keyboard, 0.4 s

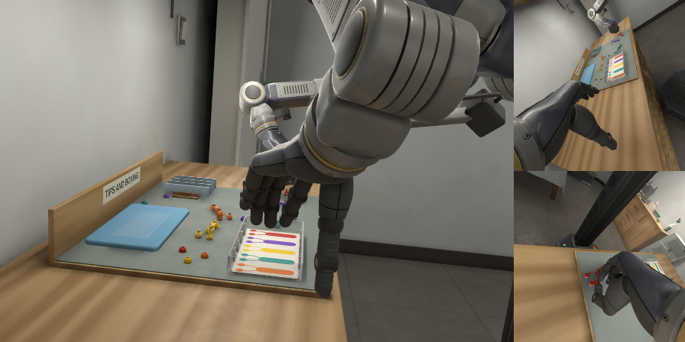R 89 278 1173, 2 100 -2, 70 -3 -71, 0, tips 17 34 106, 19 55 108, 6 43 71, -10 40 63, -22 40 57. L 56 168 456, -6 98 19, 30 20 -93, 96, tips 15 12 123, 21 -106 124, 4 -106 125, -13 -107 122, -28 -104 102. Base. Camera 313, 2 21 98, 100 -8 0

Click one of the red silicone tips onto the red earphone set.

R> d3 f7
